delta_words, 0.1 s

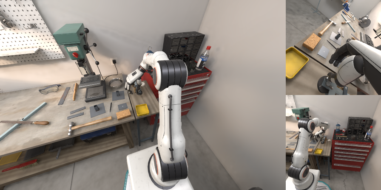R -73 571 609, 0 100 1, -95 0 -32, 32, tips 18 42 176, 34 95 178, 9 95 178, -14 57 94, -30 55 85. Base. Head -18 45. Camera 684, 0 71 70, 100 0 0

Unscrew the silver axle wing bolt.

R right 15 down 1 near 5 tipaway 0 open 1t504500500i500500500m500500500r500500500l500500500 B500500500 E499500
